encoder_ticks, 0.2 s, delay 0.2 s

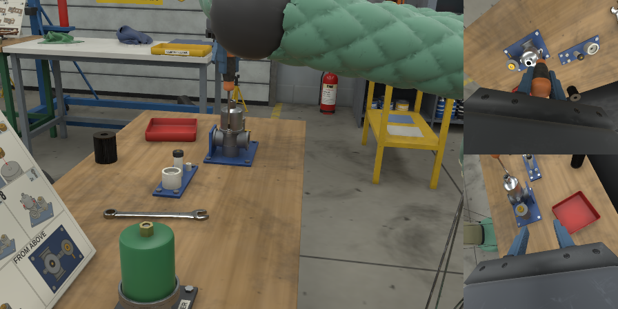R joints 97 55 -91 93 -52 69 123, 836 -247 226, -1 66 -75, 100 1 0, 50. L joints 103 28 -89 101 102 -94 -139, 743 -1 252, 0 0 -100, 53 85 0, 29. Torso joints 564. Camera 399 1098 467, 27 -89 -36, -95 -30 2
3146,2668,1014,3103,1452,2838,3443,50,3215,2372,1033,3199,3204,977,469,29,564

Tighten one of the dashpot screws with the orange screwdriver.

3147,2669,1014,3104,1452,2838,3443,50,3240,2370,1028,3192,3226,972,581,0,564
